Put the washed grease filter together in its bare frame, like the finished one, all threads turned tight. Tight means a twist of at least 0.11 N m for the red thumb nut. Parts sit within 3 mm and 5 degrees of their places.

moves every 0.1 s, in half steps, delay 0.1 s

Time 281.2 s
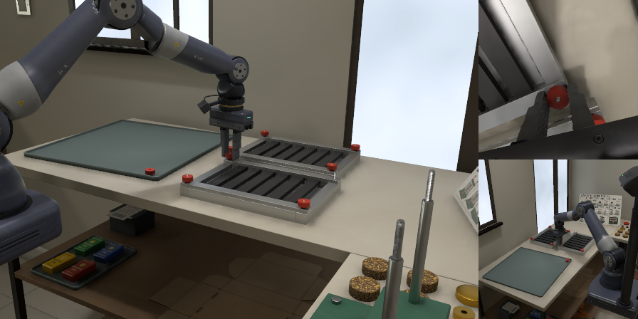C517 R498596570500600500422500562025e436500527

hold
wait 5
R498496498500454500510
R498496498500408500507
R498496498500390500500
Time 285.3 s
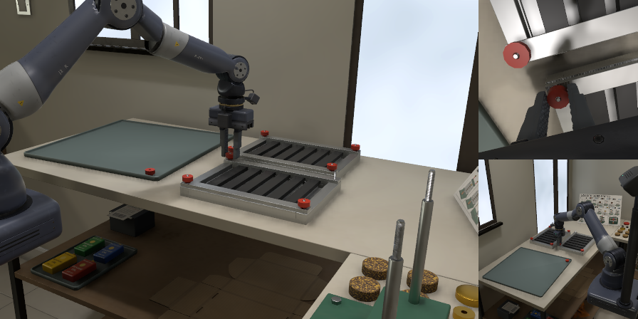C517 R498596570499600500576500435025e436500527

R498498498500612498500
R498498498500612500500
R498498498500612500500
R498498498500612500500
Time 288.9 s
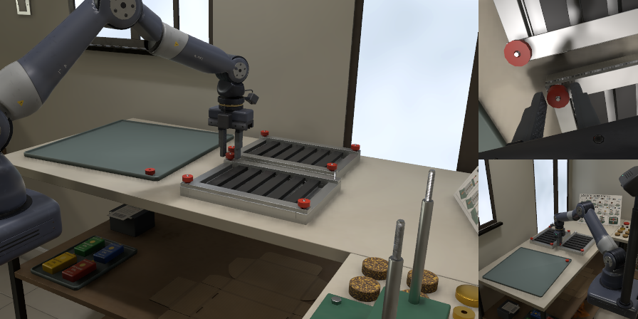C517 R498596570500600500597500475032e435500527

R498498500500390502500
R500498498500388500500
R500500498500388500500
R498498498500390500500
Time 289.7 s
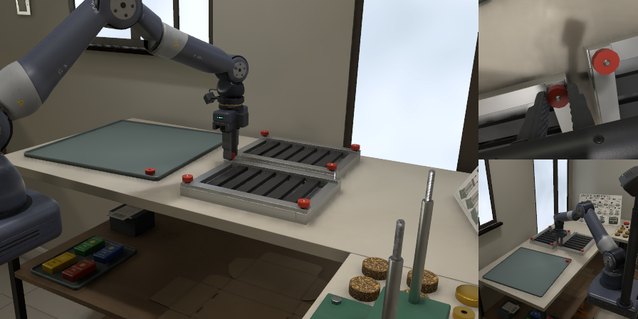C517 R498596570500600499557500582025e435500527

R498498498500602500500
R498498498500564500492
R498498498500524500500
hold
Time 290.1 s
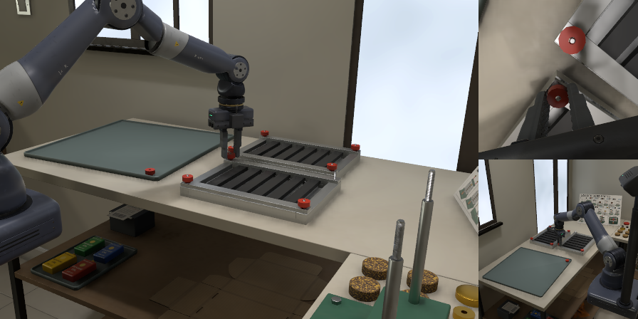C517 R498596570500600500593500537024e436500527

hold
R498498498500544500500
R498498498500588498500
R498498498500606498500
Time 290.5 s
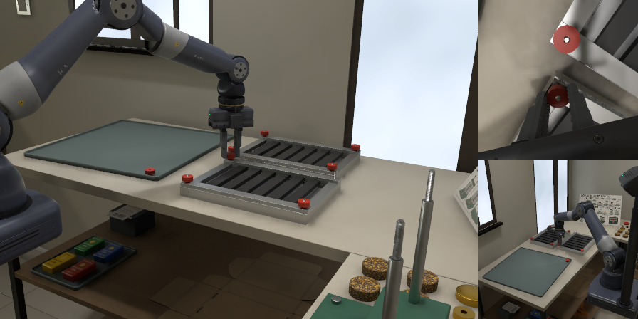C517 R498596570500600500599500515024e436500527

R498498498500608500500
R498498498500608500500
R498498498500608500500
R498498498500610500500
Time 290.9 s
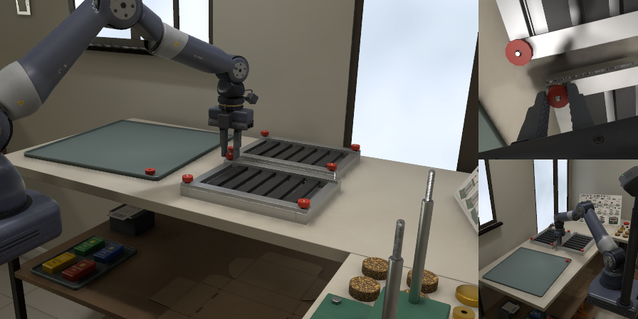C517 R498596570500600500580500440024e436500527

R498498498498610500500
R498498498498608500500
R498498498500606500500
R498498498500608498500
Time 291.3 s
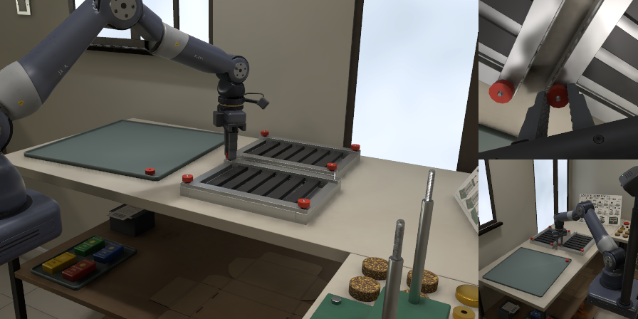C517 R498596570499600500502500400024e436500527

R498498498500610498500
R498498498500608500500
R498498498500608500500
R498498498500608500500
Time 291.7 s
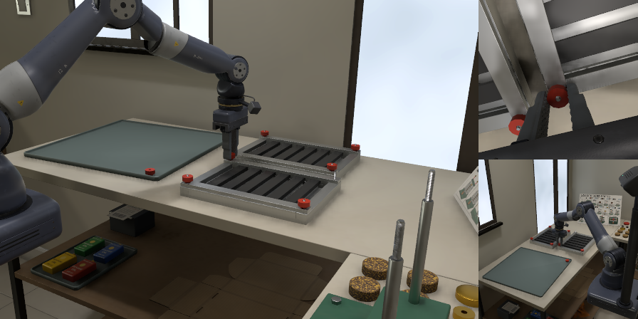C517 R498596570500600500429500430024e435500527

R498498498500610500500
R498498498500610500500
R498498498500604500500
R498498498498576500500
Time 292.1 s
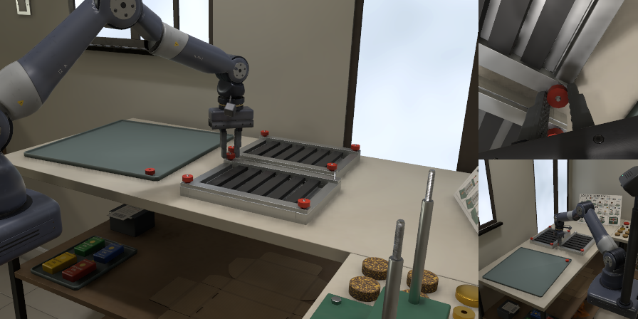C517 R498596570500600501400500493024e435500527

R498498498498546500500
R498496498500532498500
R498496498500530498500
R498496498500530500500
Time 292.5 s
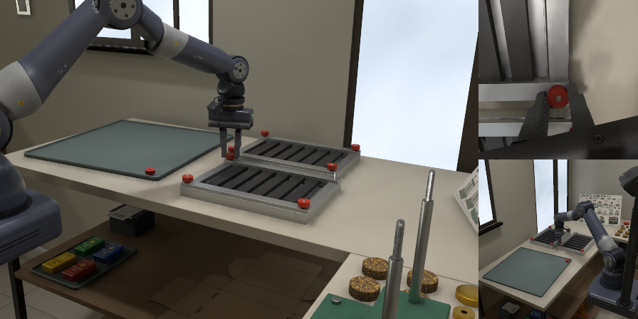C517 R498596570500600500404500529024e435499527

R498496498500528500500
R498496498500528500500
R498496498500530500500
R498496498500530500500
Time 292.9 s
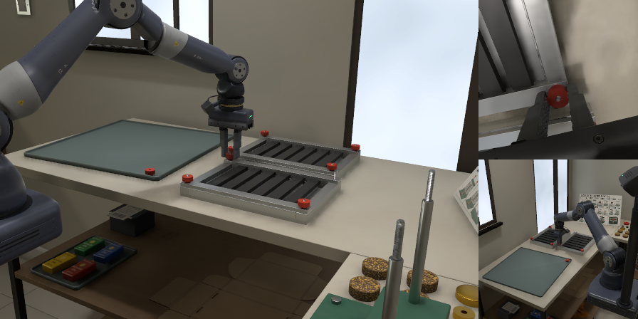C517 R498596570500600500413500549024e435500527

R498496498500528500500
R498496498500518500500
hold
hold
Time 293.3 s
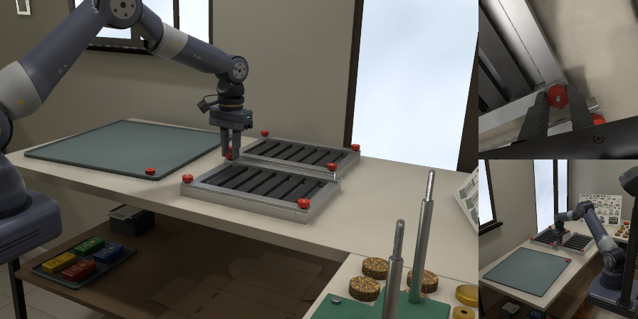C517 R498596570500600500422500562024e435499527

R498496498498458500510
R498496498498418500508
R500498500500402500500
R500500500500402500500
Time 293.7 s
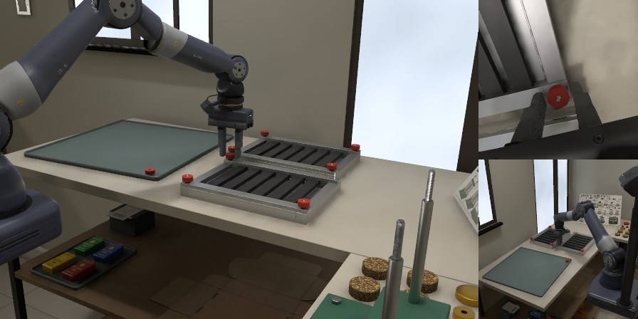C517 R498596570501600500402501519032e435500527

R498500498500402500500
R498498498500400500500
R500498498500400500500
R500498498500412500487
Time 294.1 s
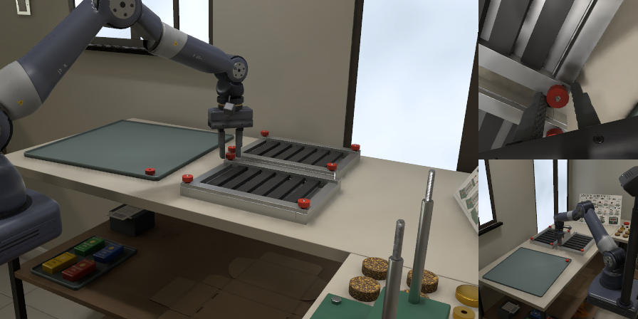C517 R498596570501600500414501448032e435499527

R498498498500456500500
R498498500500502500500
R498498500500526500500
R498498500500532500500
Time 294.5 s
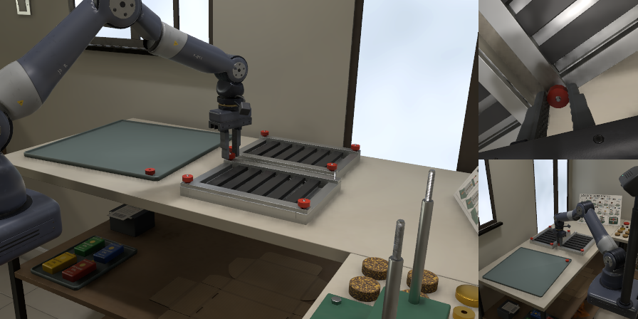C517 R498596570501600500423501437025e435499527

R498498498500532500500
R500498498500530500490
R500498498502522500500
R498498498502514500500
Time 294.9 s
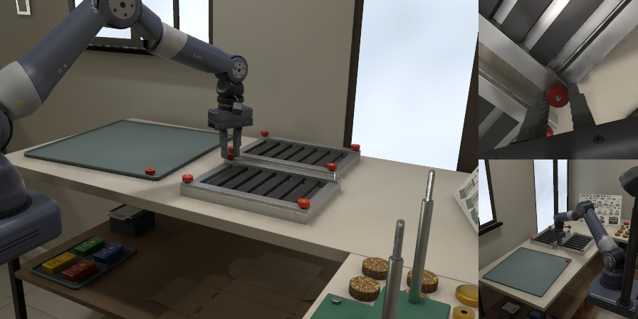C517 R498596570501600500410501456025e435500527

R498498498500512500500
R498498498500510500500
R498498498500510500500
R498498498500512500500
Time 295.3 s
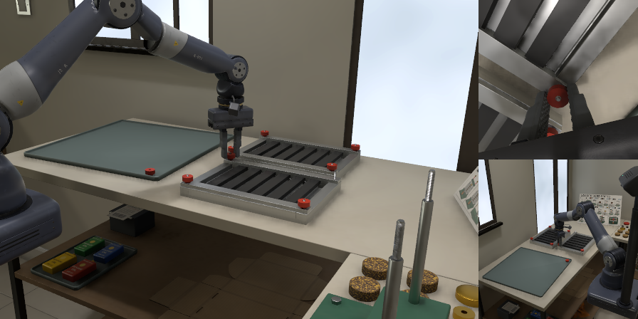C517 R498596570501600500407501462024e435499527

R498498498500518500500
R498498498500526500500
R498498498500530500500
R498498498500530500504
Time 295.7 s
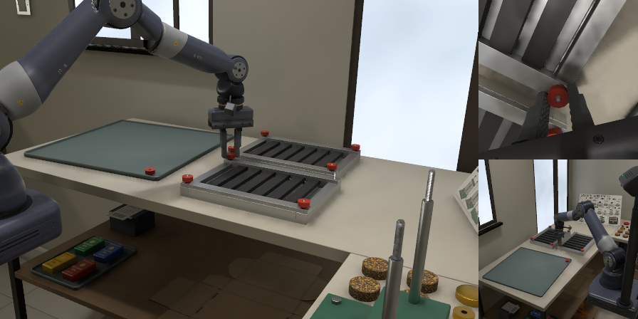C517 R498596570501600500403501478024e435499527

R498498498500530500500
R498498498500532500500
R498498498500532500500
R498498498500530500500
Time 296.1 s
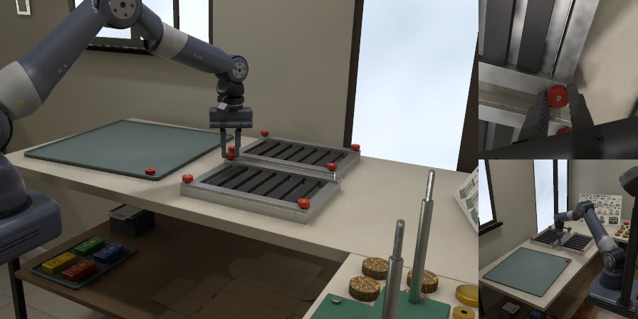C517 R498596570501600500400501499024e435500527

R498498498500488500500
hold
hold
hold
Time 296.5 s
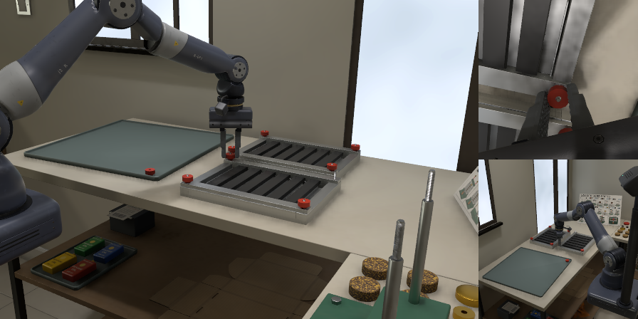C517 R498596570500600500400500497023e435499527

hold
R498498500500510500500
R498498500500518500500
R498498500500514500500
hold
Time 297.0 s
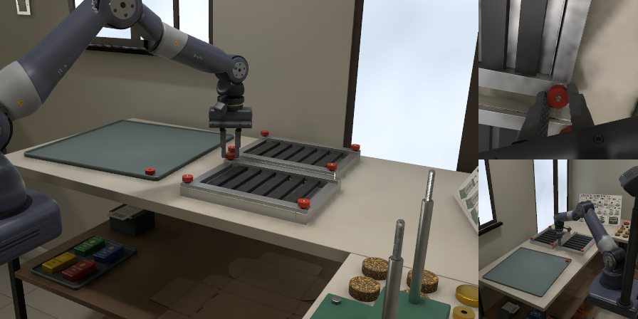C517 R498596570500600500400500504024e435500527

R498498498
hold
R498498498500504500500
R498498498500512500500
R498498498500500500500
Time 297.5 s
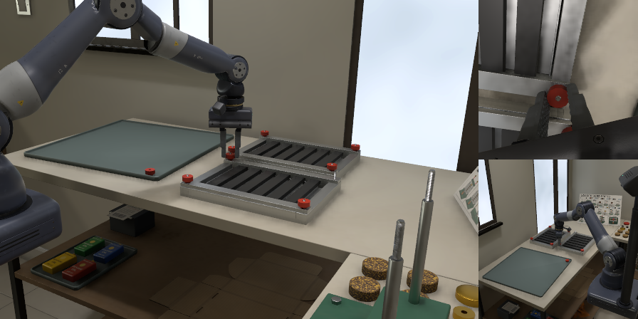C517 R498596570500600500400500507024e435500527

hold
hold
hold
hold
R498498500500510500500
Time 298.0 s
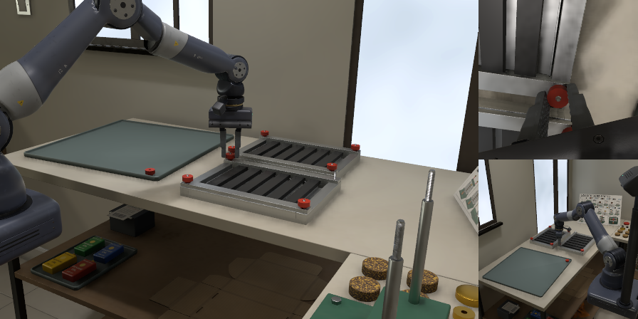C517 R498596570500600500400500506024e435500527

R498498500500518500500
R498498498500514500500
hold
hold
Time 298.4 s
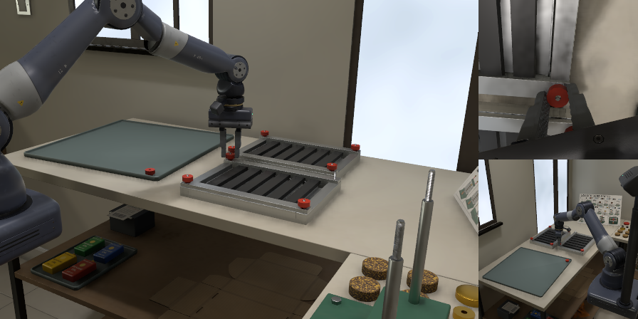C517 R498596570500600499401500514025e435500527

R498498498500502500513
hold
hold
hold
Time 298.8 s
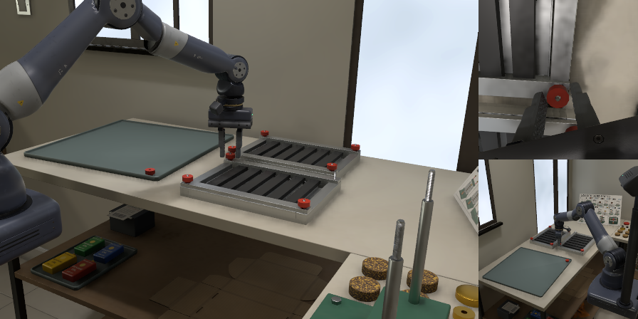C517 R498596570500600499401500514037e435500527

R500492498
R500478498
R500464498
R498458500
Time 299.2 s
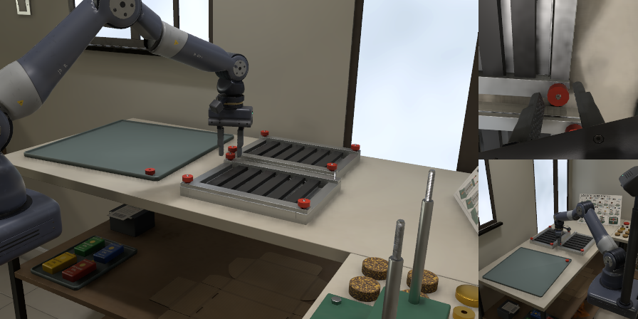C517 R498592570500600499401500514038e434498527

R498466500
R498480500
R498494498
hold
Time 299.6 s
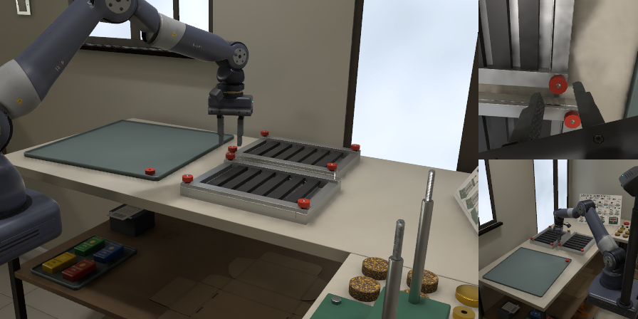C517 R498587570500600499401500514038e433497526

R500500498
B500496500
B500486500
B501471501
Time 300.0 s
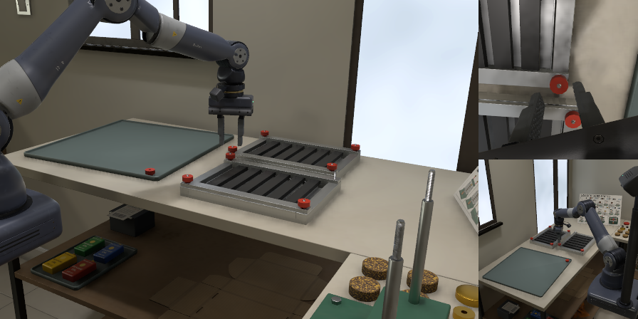C517 R500587569501600499401501514038e435497525

B502457502
B502446502
B501443501
B501443501
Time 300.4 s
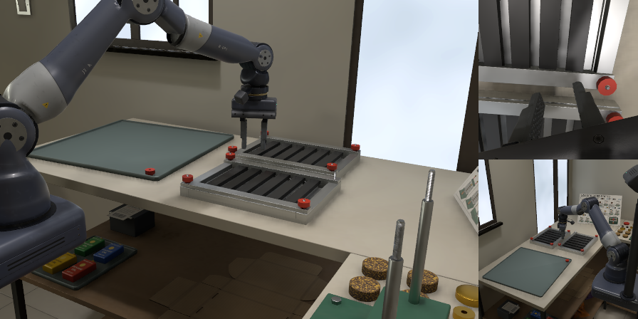C517 R518588560500600499401500514038e454497515

B502448501
B502456501
B501470501
B500485501
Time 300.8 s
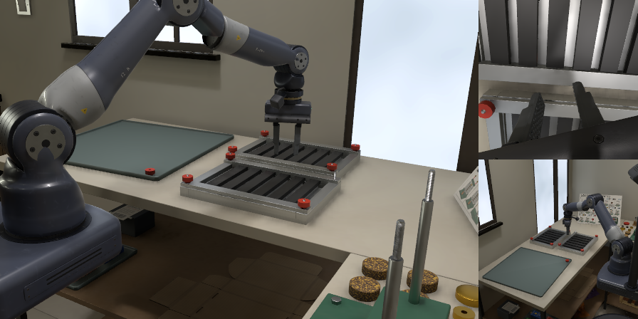C517 R535588551500600500401500514038e471497507

hold
hold
hold
hold
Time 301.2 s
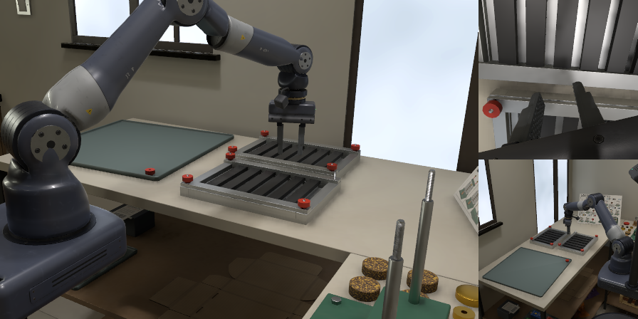C517 R535588551500600499401500514038e471497506

hold
hold
R476498500500484500500
R450498501500464500500
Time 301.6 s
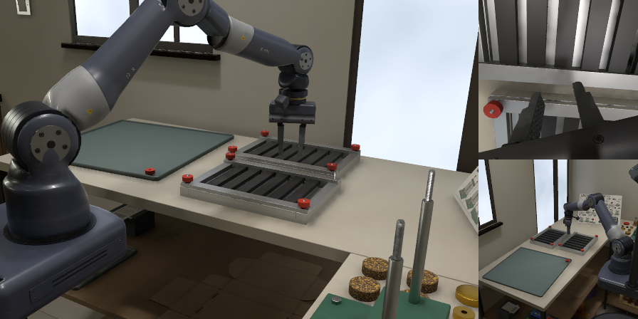C517 R534588551500600499400500509038e471496506

R430496503500448500500
R422498503500436500500
R420498503500430502500
R424498503500430502500
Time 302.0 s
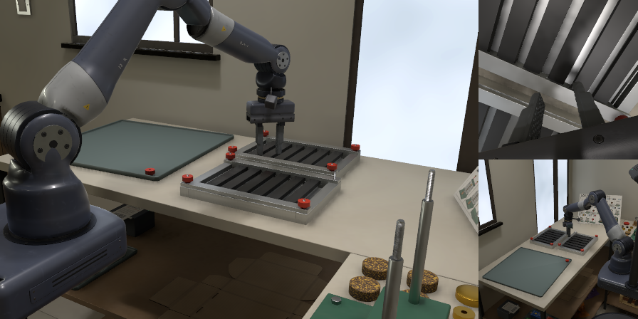C517 R516588552500600499409500459038e461488505

R428498503500430502500
R428498503500428502500
R432498501500430502500
R432498501500430502500
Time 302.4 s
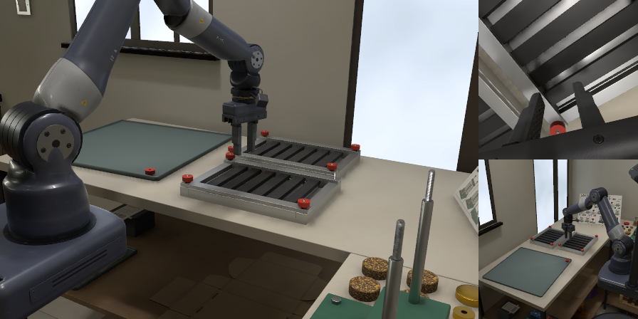C517 R501588553500600499442499418038e453482504

R432498501500428502500
R434498503502428500500
R434498503502430500500
R434498503500430502500
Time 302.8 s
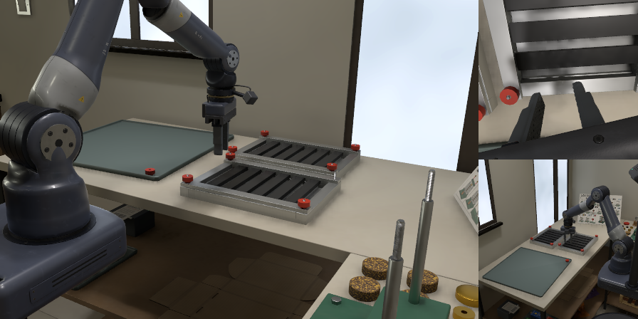C517 R486588554501600500492500400038e445477502

R434500503500428502500
R434500503500430502500
R430498501500430502500
R428498503500430500500
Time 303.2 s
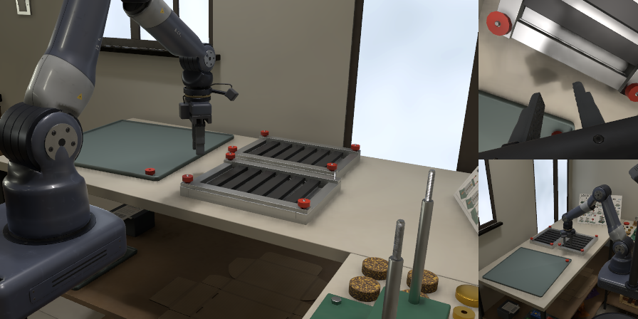C517 R472588554500600500543500410038e438474501

R424498503500428500500
R420500503500430502500
R416502503500436502500
R418504503500444502500
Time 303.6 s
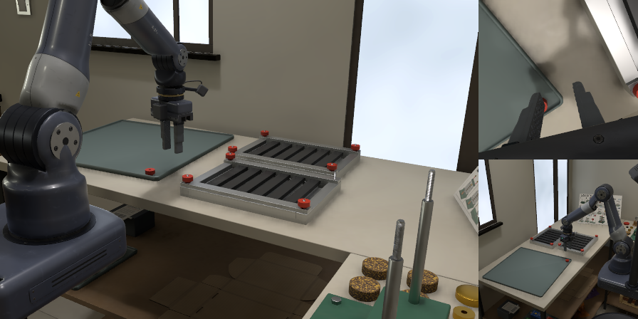C517 R454588555500600500581500442038e430472500

R434510501500466500500
R456516502
R480512500
hold
